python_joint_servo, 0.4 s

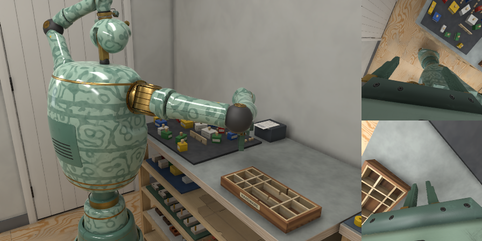R joints 75 78 -74 110 118 -106 -62, 412 -417 102, -1 -1 -100, 80 60 -1, 22. L joints 168 51 -106 110 -93 141 -172, 287 239 485, 10 0 -100, 1 -100 0, 110. Torso joints 337. Base. Camera -712 -1022 680, 72 60 -34, 64 -77 -1
right.servo_j([1.309, 1.357, -1.283, 1.913, 2.051, -1.850, -1.075])
right.gripper.move(0.022)
left.servo_j([2.937, 0.886, -1.847, 1.919, -1.631, 2.466, -3.001])
left.gripper.move(0.110)
torso.move(0.337)
base.move(0.000, 0.000, 0.000)

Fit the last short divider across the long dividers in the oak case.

right.servo_j([1.439, 1.033, -1.393, 1.829, 2.045, -1.912, -0.456])
left.servo_j([2.935, 0.888, -1.847, 1.920, -1.630, 2.464, -3.000])
